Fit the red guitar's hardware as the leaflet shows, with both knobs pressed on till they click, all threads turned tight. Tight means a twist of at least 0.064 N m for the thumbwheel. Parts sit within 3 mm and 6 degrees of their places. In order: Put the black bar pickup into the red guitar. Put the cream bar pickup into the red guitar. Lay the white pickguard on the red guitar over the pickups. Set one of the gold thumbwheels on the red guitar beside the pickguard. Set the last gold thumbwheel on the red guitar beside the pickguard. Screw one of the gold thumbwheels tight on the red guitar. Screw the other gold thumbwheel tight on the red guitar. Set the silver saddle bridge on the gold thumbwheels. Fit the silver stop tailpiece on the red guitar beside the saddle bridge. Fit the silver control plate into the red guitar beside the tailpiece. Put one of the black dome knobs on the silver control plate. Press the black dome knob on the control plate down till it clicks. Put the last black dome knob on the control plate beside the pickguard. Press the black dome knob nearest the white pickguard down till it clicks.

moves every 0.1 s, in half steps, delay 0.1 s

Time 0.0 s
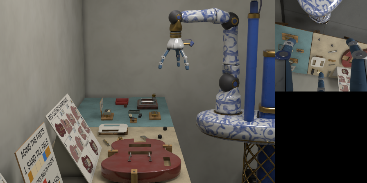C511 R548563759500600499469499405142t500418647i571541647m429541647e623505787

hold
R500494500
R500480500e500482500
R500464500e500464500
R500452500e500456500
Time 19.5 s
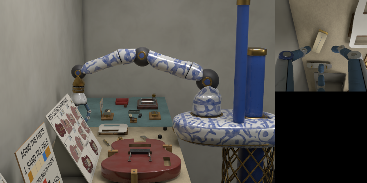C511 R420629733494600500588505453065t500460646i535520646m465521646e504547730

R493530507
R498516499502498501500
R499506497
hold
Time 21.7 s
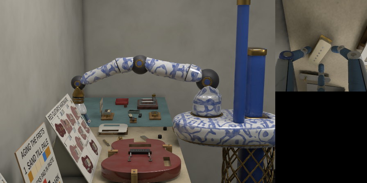C511 R421642735495600500592504460061t500462646i533519646m467520646e501557732

Rt500501500i498499500m502499500
Rt500502498i496497498m503497498
Rt500504497i495496497m504496497
Rt500508498i493495498m507495498
Ri495496499m505496499
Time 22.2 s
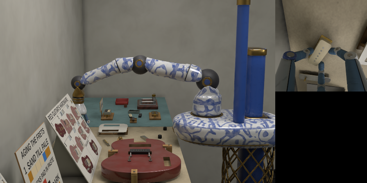C511 R421642735495600500592504460045t500469646i525515645m475515645e501557732

Ri496496499m504496499
Ri495496498m505496498
R500498500
R500492500
R500482500
R505466496500502500500
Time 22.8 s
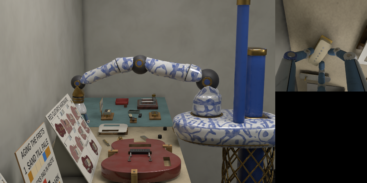C511 R420641735495600500592504460042t500469646i523515645m477516645e501557732

R511452491500504500500
R527442475500510500500
R543444457500518500500
R562454440501526498500
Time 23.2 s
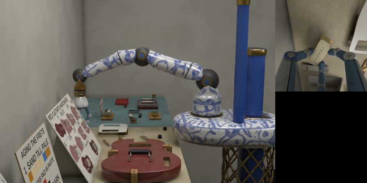C511 R423633732495600500590504457042t500469646i523515645m477515645e504547731

R572466428499530497500
R578480423498532499500
R582490420498534499500i497495499m503495499
R582496420499534497500
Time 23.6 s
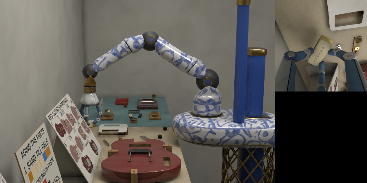C511 R440625716495600501577505436042t500469646i523515645m477515645e513528725

R581498419499536497500e540450445
R580498421499534497500
R581498422499534497500
R581498422499534497500
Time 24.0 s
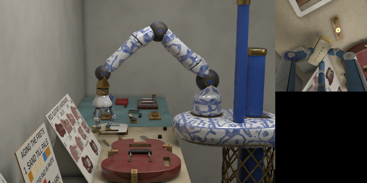C511 R458625698496600502558504418042t500469646i523515646m477515645e523516714

R580498421501534498500
R581498419501534498500
R581498422499534497500
R581500422498534499500
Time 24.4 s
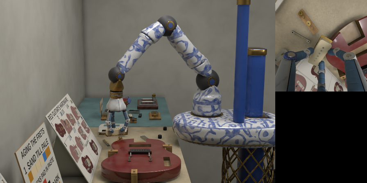C511 R475625681497600503535504406042t500469646i523515646m477515645e532509704

R580500424500534500500
R573500426500530500500
R568502435501528498500
R554504447501524498500
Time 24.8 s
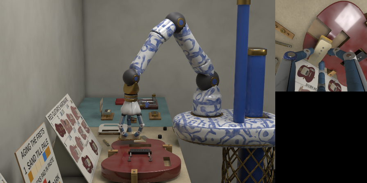C511 R492625665497600504511504401042t500469646i523515646m477515645e541506695

R542504459498518499500
R527508475498510499500
R512508489500506500500m502494499
R503506495
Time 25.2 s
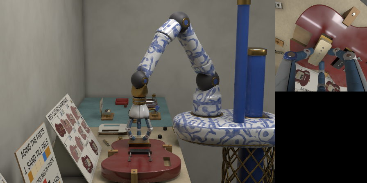C511 R499627658498600504500504400042t500469646i523515646m477515645e544505690

Ri496496498m504496498
hold
hold
R501502503500498500500
